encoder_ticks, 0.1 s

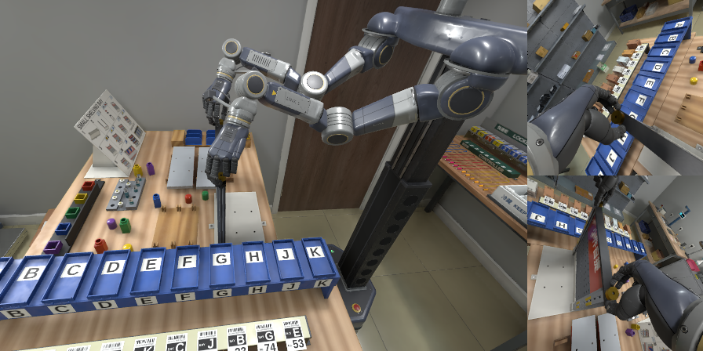R joints -21 70 59 55 -19 -94 -77, 646 -129 1190, 0 -1 -100, 54 84 -1, 32, tips 15 24 124, 24 70 125, 6 71 126, -10 41 66, -21 39 60. L joints -29 60 37 59 -62 -87 49, 646 190 1189, 0 -1 -100, -54 -84 1, 31, tips 15 -24 124, 24 -70 125, 6 -70 125, -10 -40 66, -21 -39 60. Torso joints 820. Base. Camera 657 729 1610, -18 -77 -61, -98 15 10
1809,2845,2718,2672,1833,978,1171,32,15,24,124,24,70,125,6,71,126,-10,41,66,-21,39,60,1713,2736,2467,2723,1339,1061,2607,31,15,-24,124,24,-70,125,6,-70,125,-10,-40,66,-21,-39,60,820,0,0,2048

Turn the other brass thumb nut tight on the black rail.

1914,2900,2674,2467,1869,908,996,32,15,24,124,24,70,125,6,71,126,-10,41,65,-21,39,59,1752,2820,2459,2537,1241,958,2906,31,16,-23,124,24,-69,125,6,-69,125,-10,-40,65,-21,-39,59,820,0,0,2048
